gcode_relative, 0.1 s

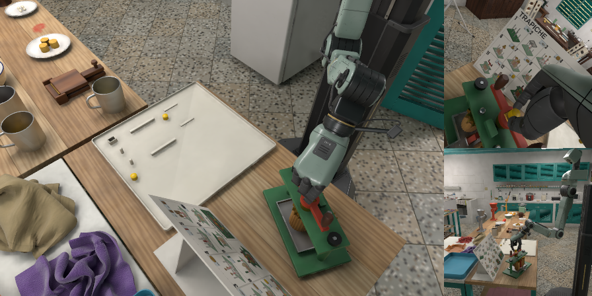R 504 319 191, 0 0 -100, 96 27 0, 5, tips 19 39 148, 21 73 150, 8 54 76, -13 51 67. Base. Camera 885 490 823, -36 -50 -79, -81 58 0

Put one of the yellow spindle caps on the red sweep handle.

G91 G1 X0.0 Y0.0 Z0.0 A0.0 B0.0 C0.0 S0.0
